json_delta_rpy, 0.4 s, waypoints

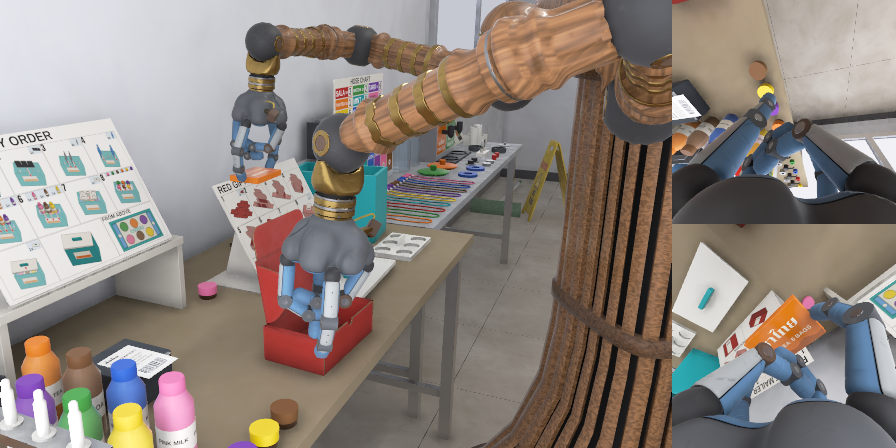R 667 -300 1088, 9 -7 -99, 82 -56 11, 0, tips 0 35 116, 61 0 180, 0 -5 140, -59 0 180. L 616 295 959, 12 -1 -99, -99 5 -12, 0, tips 0 -35 115, 30 0 190, 0 7 139, -47 0 179. Base. Camera 743 1130 1377, -17 -94 -29, -98 18 0

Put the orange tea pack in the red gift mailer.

{"right": {"position": {"x": -55.7, "y": 83.0, "z": -2.1}, "rotation": {"roll": 0.3, "pitch": 0.6, "yaw": -2.0}, "thumb": {"thumb_x": 0.0, "thumb_y": -0.9, "thumb_z": 4.2}, "index": {"index_x": -5.8, "index_y": 0.0, "index_z": -0.9}, "middle": {"middle_x": 0.0, "middle_y": -3.6, "middle_z": -5.5}, "ring": {"ring_x": 5.5, "ring_y": 0.0, "ring_z": -0.9}}, "left": {"position": {"x": -0.3, "y": 0.2, "z": 0.0}, "thumb": {"thumb_x": 0.0, "thumb_y": 1.0, "thumb_z": 4.8}, "index": {"index_x": 6.5, "index_y": -0.1, "index_z": 1.0}, "middle": {"middle_x": 0.0, "middle_y": 7.0, "middle_z": -9.9}, "ring": {"ring_x": -0.9, "ring_y": 0.0, "ring_z": 0.7}}, "base": {"forward": 0.0, "left": -0.1, "turn_left": 0.0}}
